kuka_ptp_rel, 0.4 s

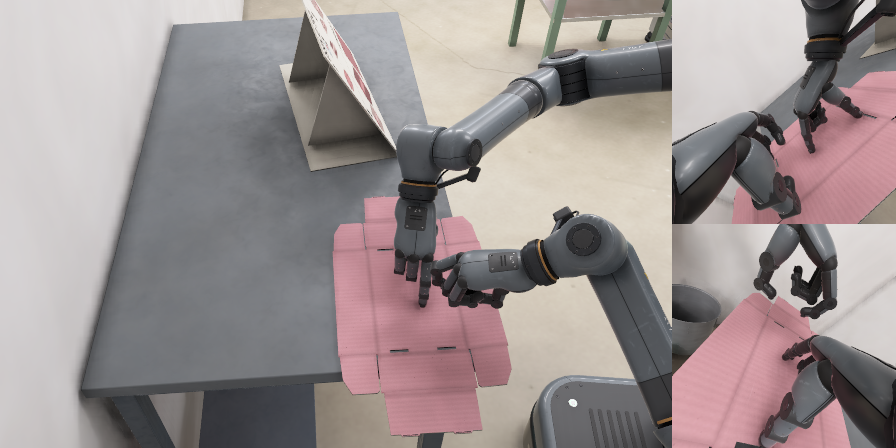R joints 52 38 -51 93 84 -65 -34, 576 -5 14, 1 1 -100, 8 100 1, 69, tips 14 -12 122, 29 104 124, 6 44 73, -13 40 66. L joints 23 42 -48 132 0 -85 66, 514 87 74, 26 -2 -97, -97 1 -26, 29, tips 17 -15 108, 27 -77 109, 6 -44 75, -13 -40 67. Torso joints 630. Base. Camera 628 674 845, 9 -68 -72, -99 -10 -3

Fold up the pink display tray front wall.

R: PTP_REL {A1 0.07, A2 -0.04, A3 0.04, A4 -0.14, A5 0.10, A6 -0.07, A7 -0.07}
R: GRIP(65.5)
L: PTP_REL {A1 -14.12, A2 4.23, A3 -5.67, A4 4.66, A5 -14.18, A6 11.54, A7 8.00}
